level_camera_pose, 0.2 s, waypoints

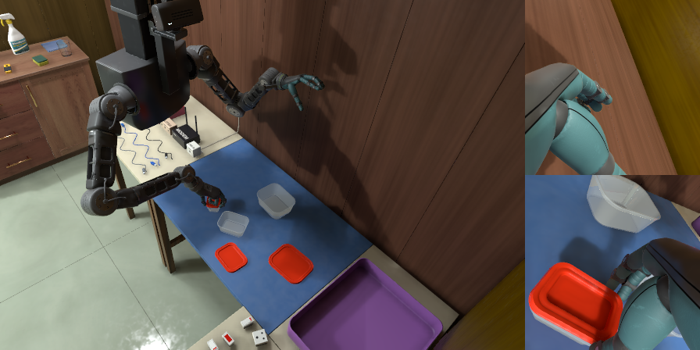R -151 1256 1065, 3 100 0, 100 -3 -2, 58, tips 15 10 124, 24 84 125, 6 81 125, -10 41 59. L 224 755 1188, 59 38 -71, -41 90 14, 96, tips 15 12 123, 21 -106 124, 4 -106 125, -13 -107 122. Base. Camera 1312, 4 70 71, 100 -6 0
R462814516503600500600497498058t500500500i500500500m500500500r500500500 L556689547559538429459590514096t500500500i500500500m500500500r500500500 B500500500

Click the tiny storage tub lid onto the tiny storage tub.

R462810516503600500600497498043t501510500i499493500m500496500r500501499
